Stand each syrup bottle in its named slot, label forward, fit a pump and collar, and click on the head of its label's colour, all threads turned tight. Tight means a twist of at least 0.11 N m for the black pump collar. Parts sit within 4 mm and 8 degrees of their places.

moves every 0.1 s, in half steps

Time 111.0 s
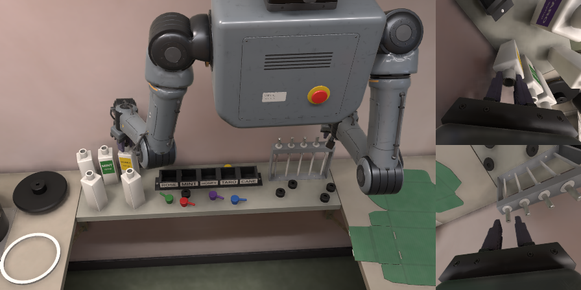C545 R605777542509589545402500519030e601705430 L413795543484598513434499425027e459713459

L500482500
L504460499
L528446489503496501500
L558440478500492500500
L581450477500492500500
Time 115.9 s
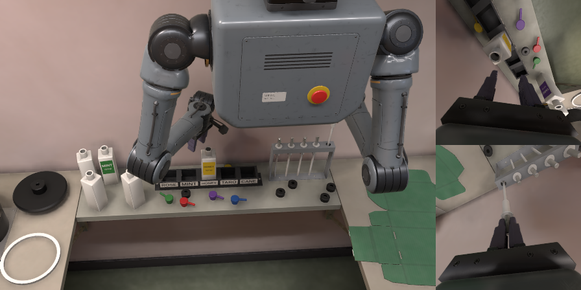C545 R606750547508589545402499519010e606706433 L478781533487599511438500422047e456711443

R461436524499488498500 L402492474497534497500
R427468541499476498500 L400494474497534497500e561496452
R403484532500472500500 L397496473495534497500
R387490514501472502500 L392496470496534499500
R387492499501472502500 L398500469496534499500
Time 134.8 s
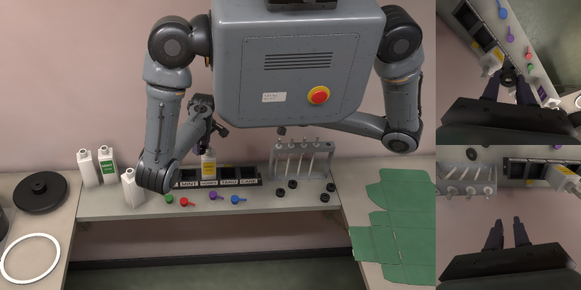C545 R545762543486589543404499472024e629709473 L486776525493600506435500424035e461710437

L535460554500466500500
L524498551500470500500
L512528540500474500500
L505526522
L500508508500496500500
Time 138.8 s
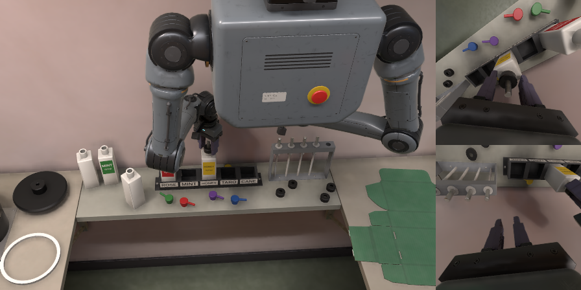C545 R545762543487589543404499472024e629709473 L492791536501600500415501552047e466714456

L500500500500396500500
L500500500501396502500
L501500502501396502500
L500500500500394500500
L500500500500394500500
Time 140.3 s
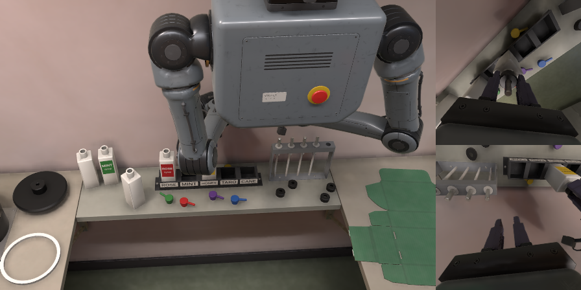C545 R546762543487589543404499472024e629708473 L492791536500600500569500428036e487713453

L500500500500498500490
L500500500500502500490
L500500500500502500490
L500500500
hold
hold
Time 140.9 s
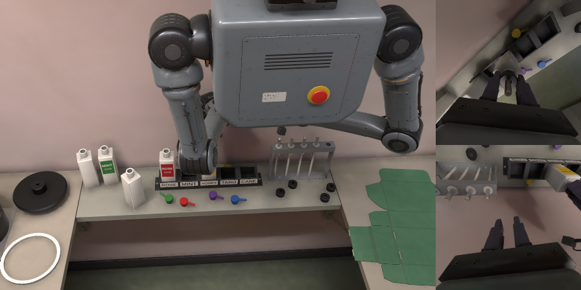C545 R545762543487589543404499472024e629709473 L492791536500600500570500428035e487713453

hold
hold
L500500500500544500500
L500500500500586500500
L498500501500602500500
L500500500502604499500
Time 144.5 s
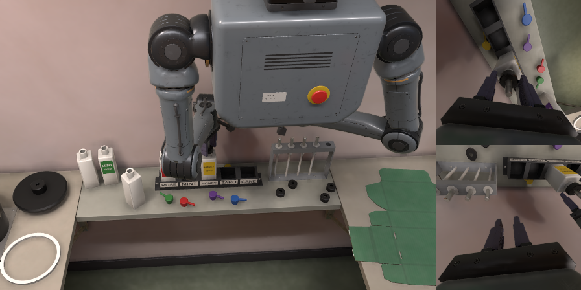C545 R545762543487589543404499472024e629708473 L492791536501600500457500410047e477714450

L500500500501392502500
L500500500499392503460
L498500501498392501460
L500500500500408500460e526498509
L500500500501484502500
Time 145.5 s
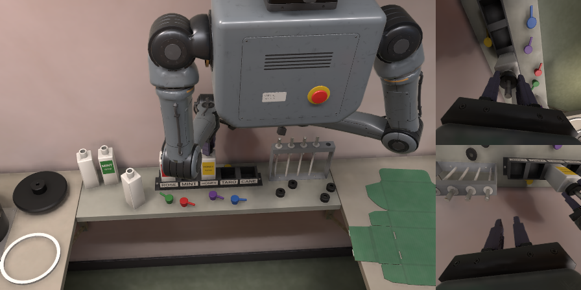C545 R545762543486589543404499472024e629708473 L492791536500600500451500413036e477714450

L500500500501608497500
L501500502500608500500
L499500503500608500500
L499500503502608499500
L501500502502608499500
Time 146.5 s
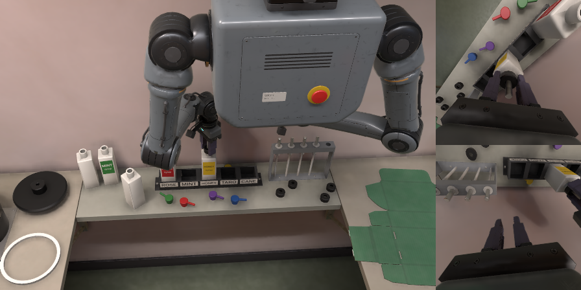C545 R545762543486589543404499472024e629708473 L492791536500600500448500585036e462713459

L501500502500608500500
L500500500500592500512
L502500499499514498500
L502500499499432498500
L501500497500396500500
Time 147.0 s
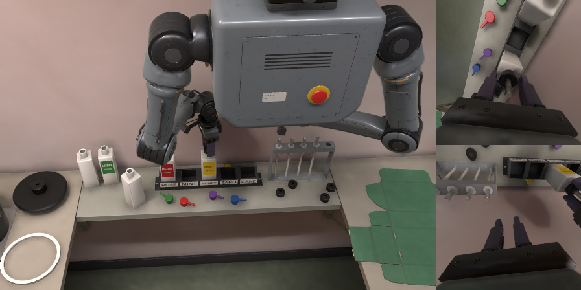C545 R546762543487589543404499472024e629708473 L492791536501600500460501592048e459713463

L499500498501390502500
L498500501500392500500
L500500500500392500500
L500500500501392502500
L500500500501392502500
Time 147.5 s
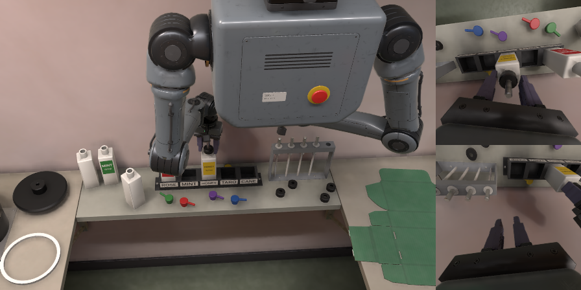C545 R545762543487589543404499472024e629708473 L492791536500600500401500512048e468714454

L500500500500392500500
L500500500500392500500
L501500502500392500500
L501500502501392502500
L500500500501394502500
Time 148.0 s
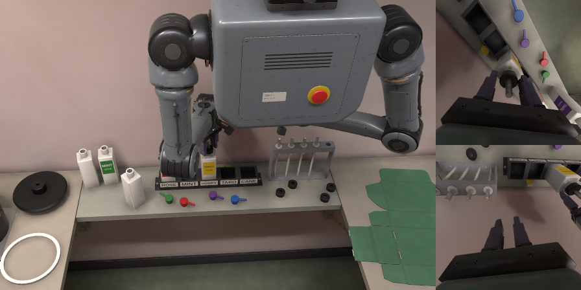C545 R546762543487589543404499472024e629708473 L492791537500600500440500420048e475714450

L499500498500394500500
L500500500500392500500
L500500500500392500460
L498500501501392502460e524500509
L500500500499400503460
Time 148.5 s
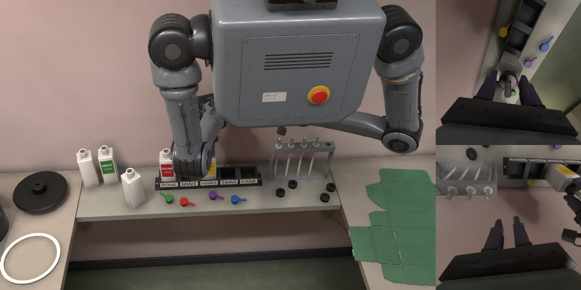C545 R546762543487589543404499472024e629708473 L492791536500600500537500407048e483714451

L500500500500438500500
hold
L498500501500498500465
hold
L500500500
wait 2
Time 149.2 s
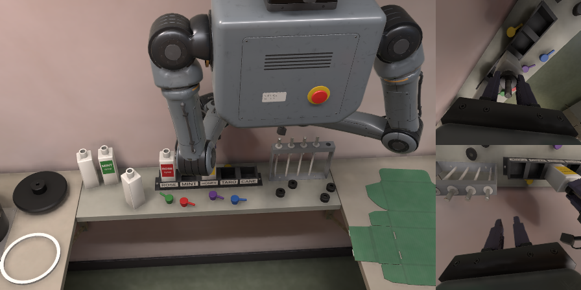C545 R546762543487589543404499472024e629709473 L492791536501600500553500415035e486714452

L500500500500546500500
L500500500500592500500
L498500501500610500500
L500500500502610499500
L500500500502610499500
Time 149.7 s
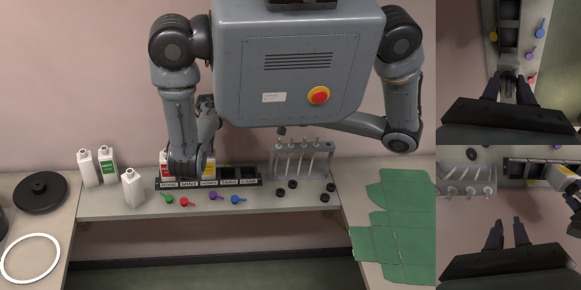C545 R545762543486589543404499472024e629709473 L492791536500600500482500402036e479714450

L499500503500612500500
L499500503500614500500
L501502502502612499500
L503502501502612499500
L501502502500612500500
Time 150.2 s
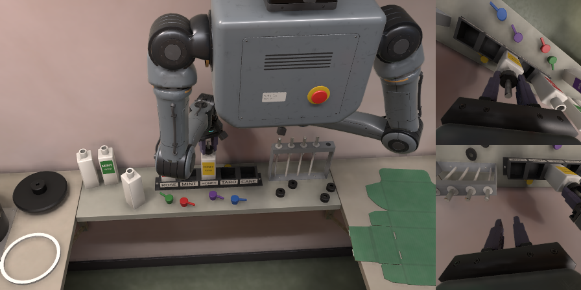C545 R545762543486589543404499472024e629709473 L492791536500600500406500466036e472714451

L501500502499612498500e472500519
L501500502500614500500
L500502500500612500500
L500502500500612500500
L500502500498612501500
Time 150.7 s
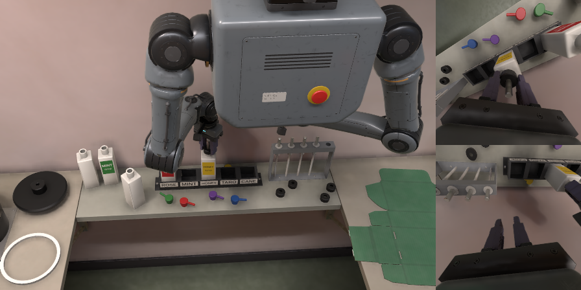C545 R546762543487589543404499472024e629709473 L492791537500600501423500564036e463714457

L500500500498612501500
L500500500500612500500
L498500501500604500500
L496502499500566500500
L498502501500524500500
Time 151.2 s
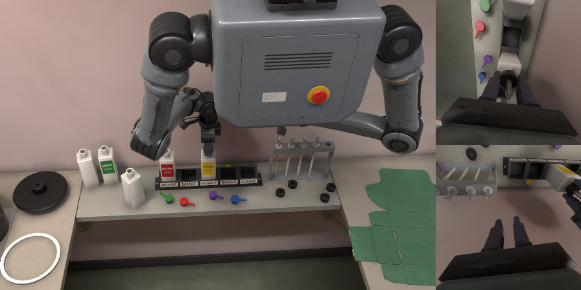C545 R545762543486589543404499472024e629709473 L492791536500600500501500600036e454711467

hold
hold
R528484502500506500500 L503502501500500500514
R560470505500514500500
R588478506500518500500
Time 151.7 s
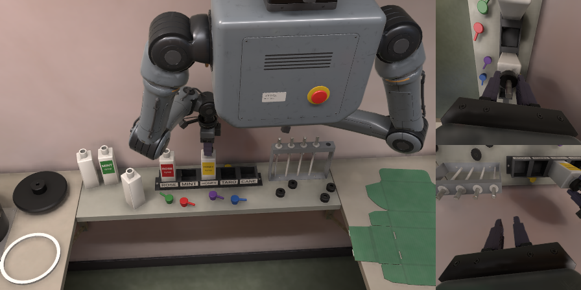C545 R552759544489589544403499477024e633707472 L492791536500600500504500600039e454711468

R598498505500520500500 L500500500
R585518505500518500500
R562528506500514500500e513490460
R532520503500510500500e510492486
Re504496499 L503494501
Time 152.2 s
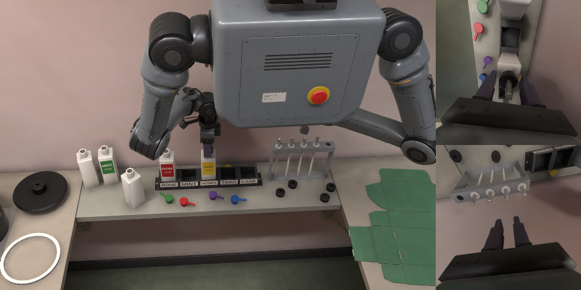C545 R571762545495589545400499491024e638704458 L492791536500600500504500600050e454711467

L503466501
L507436502500498500500e572518476
L537438503500488500500e606520465
L568458502500478500500e601512475
L587478503498474501500e556504499
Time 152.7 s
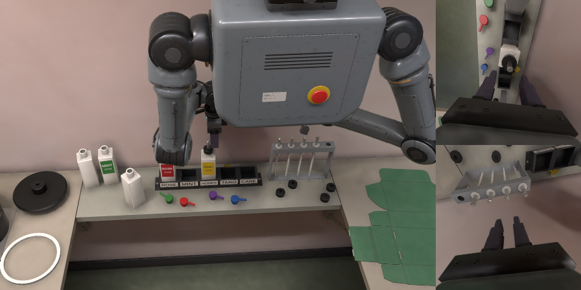C545 R571763545495589545400499492024e638704458 L500779537501600500495500600050e472714462

L590498508501474502500e517498520
L575516506500478500500e492498530
L552528501500482500500
R500500500 L525520501
hold
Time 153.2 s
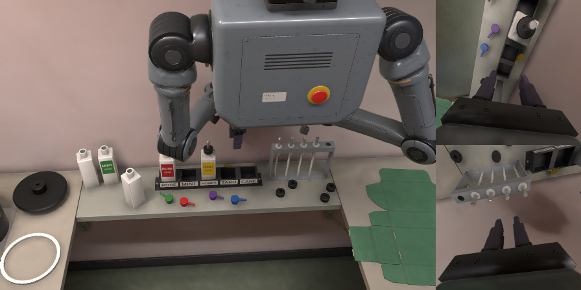C545 R571762545495589545400499491024e638704458 L517782538500600500477500597050e472714468

L502500499
hold
hold
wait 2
R497500499
hold
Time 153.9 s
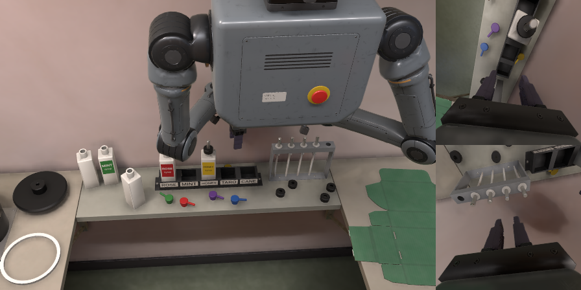C545 R571763545495589545400499491024e638704458 L517782538500600500478500597050e472714468

L500500500500498500500
hold
hold
B500496499
B500483498
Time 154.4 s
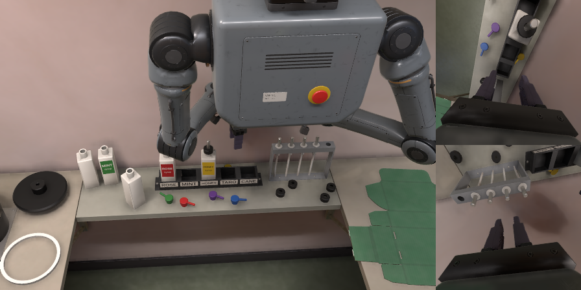C545 R572763545495589545400499492024e639704458 L518782538500600500477500597050e473714468

B500467496
L509500501 B500457495
B500456495
B500465496
B500481498
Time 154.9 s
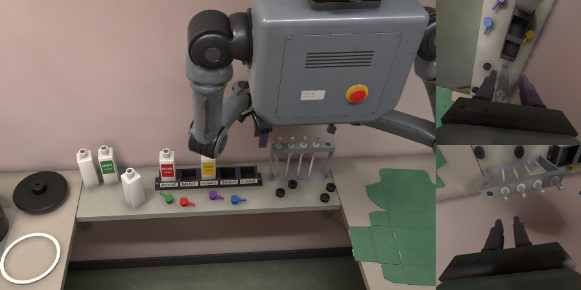C545 R595762546496589545400499493024e659704459 L541782540500600500479500598050e493714471

hold
hold
hold
hold
hold
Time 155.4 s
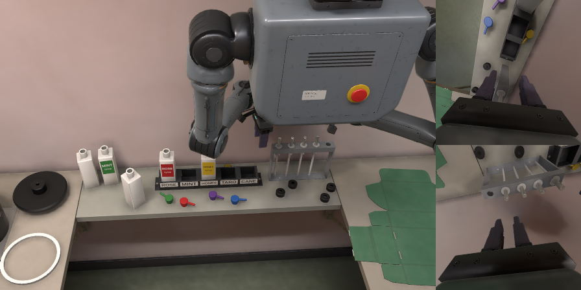C545 R594762546496589545400499493024e660704459 L540782540500600500478500598050e494714471

hold
L500500500500454500518
L500500500500408500500
L501500497500392500500
L499498496500396500500
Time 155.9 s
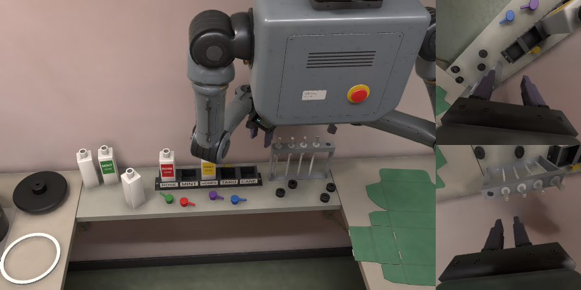C545 R594763546496589545400499493024e660704459 L540782540500600500424500564064e495714467

L496492474504426499500
L489492451506454498500
L469516459507466496500
L452542488507468496500
L447558510508466498500
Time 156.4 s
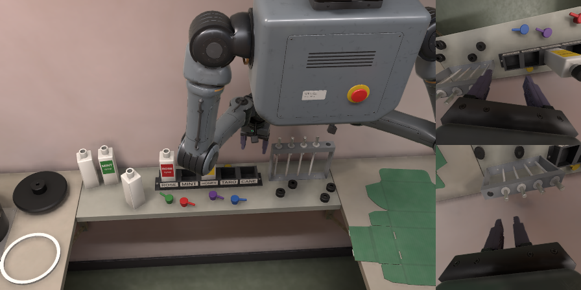C545 R594763546496589545400499493024e660704458 L532787533502600506403500525068e487714455

L453562523508466500500
L455562531508466500500
L457562536508466500500
L457564538508466500500
L458564540508468500500
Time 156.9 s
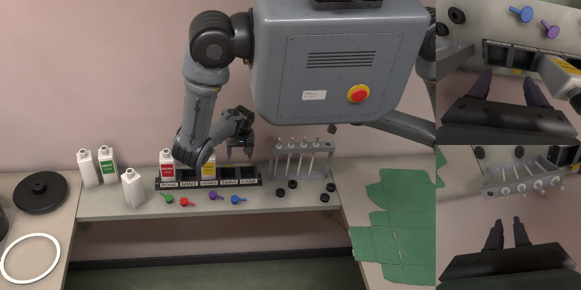C545 R594762546496589545400499493024e660704459 L520805542499599513400500493068e483713461

L458570540504480501500
L459576542
L468570537
L476556524
L488532510
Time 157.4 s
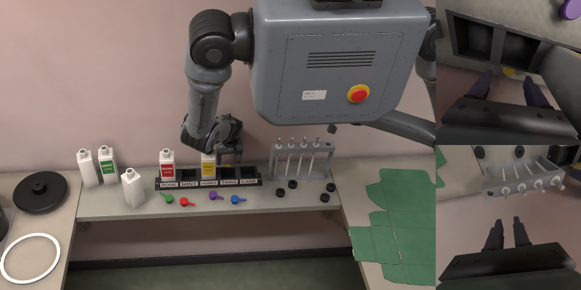C545 R594762546496589545400499493024e660704459 L511823552498599514401500487068e488713476

hold
L500500500
hold
L500500500500500500504
L500500500500498500500
L499502498500496500500
hold
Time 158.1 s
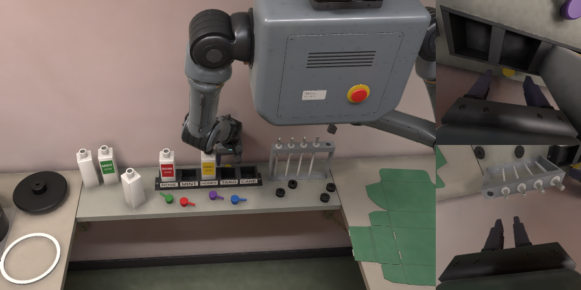C545 R594762546496589545400499493024e660704459 L511824551498599514401500485069e489713477

hold
hold
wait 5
L499498498
hold
hold
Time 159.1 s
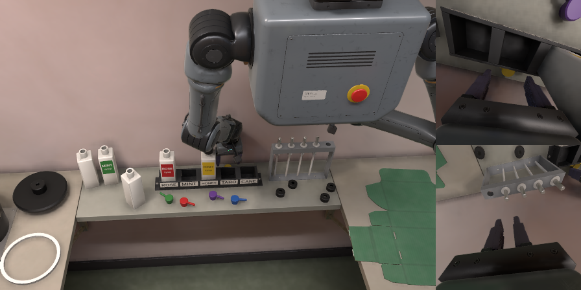C545 R594762546496589545400499493024e660704459 L511823551498599514401500485072e489713476

hold
L501500502497500499500
L501502504495498497500
hold
hold
hold
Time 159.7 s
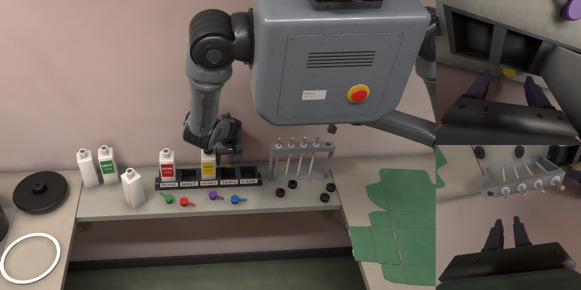C545 R594762546496589545400499493024e660704459 L511824552499599512401501484072e490712478

hold
L497528505
L498552507499500503500
L500546508
L501532504
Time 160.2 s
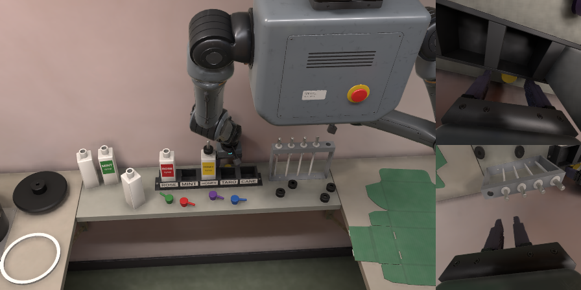C545 R594762546496589545400499493024e660704459 L511832553498599512401500484072e495710488

L497518499
L500504500
hold
L498500501500500500460
L498500501500500500460
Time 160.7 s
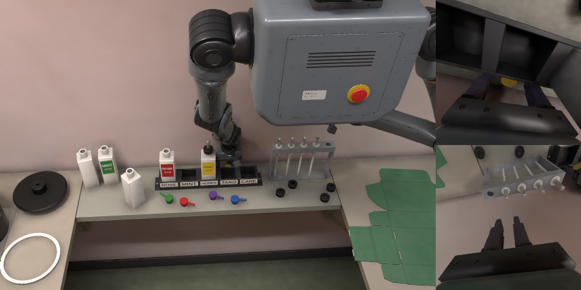C545 R594762546496589545400499493024e660704459 L511834553498599512401500485072e497709492

L500500500500500500460
hold
L500500500500500500460
L500500500500500500460
L503502495500500500466
